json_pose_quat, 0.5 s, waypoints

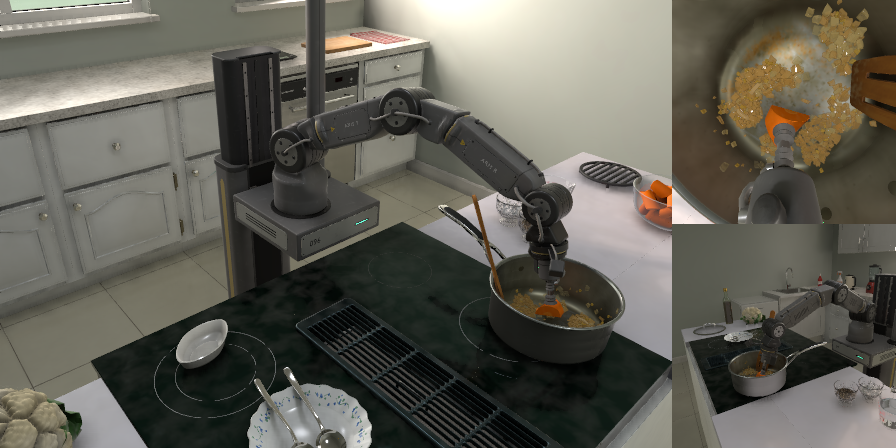R 740 85 50, 28 -6 -96, -61 -78 -13, 0. Base. Camera 1109 -815 713, -65 58 -49, 66 75 2
{"arm": {"position": [0.740, 0.085, 0.050], "rotation": [0.020, -0.933, 0.330, -0.144], "gripper": 0.000}, "base": [0.000, 0.000, 0.000]}

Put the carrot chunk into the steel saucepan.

{"arm": {"position": [0.744, 0.084, 0.023], "rotation": [0.021, -0.932, 0.330, -0.146]}}
